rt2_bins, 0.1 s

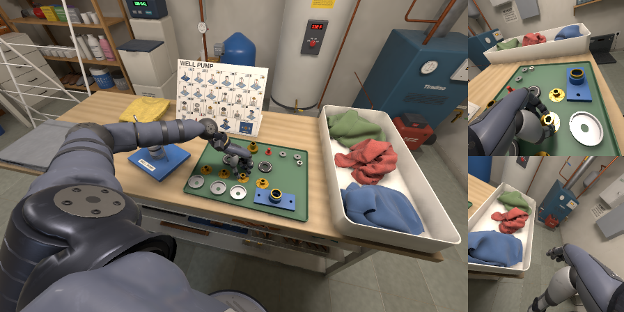R 516 -325 274, 0 0 -100, 100 0 0, 96, tips 15 -12 123, 21 106 124, 4 106 125, -13 107 122, -28 104 102. L 479 268 23, -24 -30 -93, -78 62 0, 8, tips 15 -29 125, 15 -62 126, 7 -44 74, -10 -40 66, -21 -39 60. Base. Head 36 47. Camera 115 47 585, 55 40 -73, 59 -81 0

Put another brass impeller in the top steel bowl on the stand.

0 128 128 128 128 128 128 0 128 128 128 128 128 128 128 128 128 128 128 128 128 128 128 128 128 128 128 128 128 255 129 124 128 129 131 128 128 128 127 128 128 127 128 128 127 128 128 128 128 128
